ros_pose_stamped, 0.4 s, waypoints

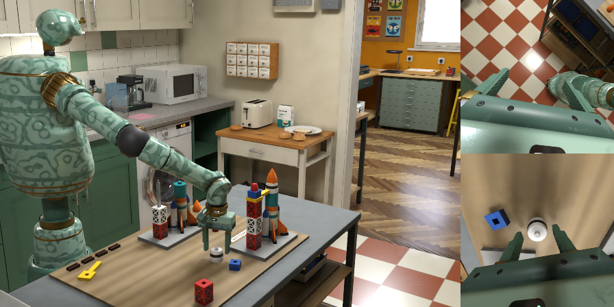R 421 -538 48, -1 0 -100, -73 68 1, 59. L 264 443 271, 43 -25 -87, -51 -86 0, 110. Base. Camera -154 -1830 759, 42 87 -27, 90 -43 0
right_pose: {position: {x: 0.4210, y: -0.5378, z: 0.0484}, orientation: {x: 0.401, y: -0.916, z: -0.002, w: 0.004}}
right_gripper: {position: 0.0595}
left_pose: {position: {x: 0.2641, y: 0.4426, z: 0.2705}, orientation: {x: 0.932, y: -0.253, z: 0.249, w: 0.066}}
left_gripper: {position: 0.1100}
base: {forward: 0.0000, left: 0.0000, turn_left: 0.000}

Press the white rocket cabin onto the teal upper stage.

right_pose: {position: {x: 0.4210, y: -0.5378, z: 0.0224}, orientation: {x: 0.401, y: -0.916, z: -0.001, w: 0.004}}
left_pose: {position: {x: 0.2646, y: 0.4428, z: 0.2712}, orientation: {x: 0.932, y: -0.253, z: 0.249, w: 0.066}}
base: {forward: -0.0001, left: -0.0004, turn_left: 0.001}
